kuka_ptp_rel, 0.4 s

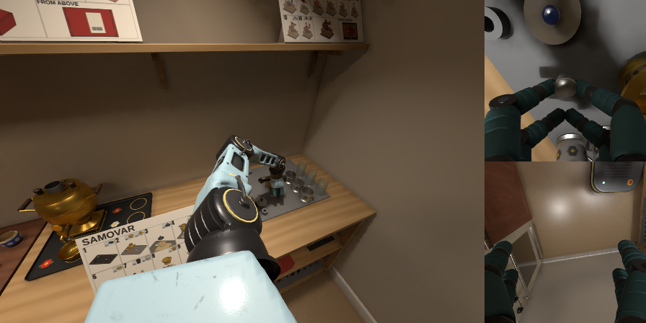R joints 25 128 -16 103 -54 94 90, 330 -477 1267, 0 0 -100, 0 100 0, 112, tips 19 -66 131, 19 66 131, -19 66 131, -19 -66 131. L joints 55 80 -93 56 -66 49 47, 379 640 862, 15 -2 -99, 18 98 0, 14, tips 19 15 130, 19 -15 130, -19 -7 128, -19 7 127. Torso joints 801. Base. Head 78 36. Camera 70 86 1517, 17 79 -59, 98 -21 0

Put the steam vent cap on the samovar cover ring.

R: PTP_REL {A1 0.24, A2 0.03, A3 -0.18, A4 0.09, A5 -0.01, A6 0.01, A7 -0.04}
L: PTP_REL {A1 0.97, A2 3.24, A3 0.11, A4 3.93, A5 -1.66, A6 -0.20, A7 5.94}
L: GRIP(0.0)
